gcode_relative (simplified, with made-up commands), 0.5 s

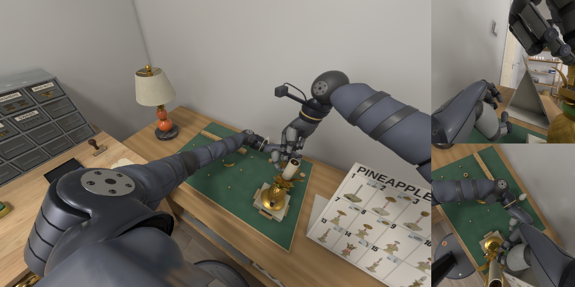R 493 77 238, -63 -20 -75, 65 40 -65, 0, tips 15 37 124, 16 53 126, 6 43 72, -10 40 64, -22 39 58. L 579 39 109, -37 -78 -50, -64 60 -48, 11, tips 18 -28 106, 17 -66 108, 6 -43 74, -10 -40 66, -21 -39 59. Base. Camera 113 52 613, 55 44 -71, 63 -78 0

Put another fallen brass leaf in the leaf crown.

T1 G91 G1 X-3.4 Y-12.7 Z-6.0 A-1.8 B1.7 C-1.5 S0.0
T2 G91 G1 X0.0 Y0.0 Z0.0 A0.0 B0.0 C0.0 S11.4
